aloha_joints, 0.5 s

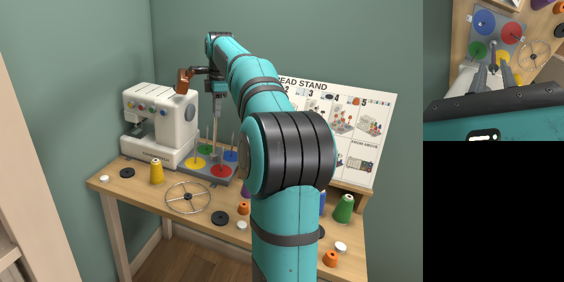R joints 58 19 71 0 89 -90, 475 -675 238, 0 0 -100, -52 85 0, 28. Base. Camera 164 133 632, 32 -80 -51, -92 -39 4
[1.019, 0.336, 1.244, -0.004, 1.556, -1.570, 0.25, 0.000, 0.000, 0.000]

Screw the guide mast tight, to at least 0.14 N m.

[1.021, 0.339, 1.240, 0.001, 1.560, -2.775, 0.25, 0.000, 0.000, 0.000]
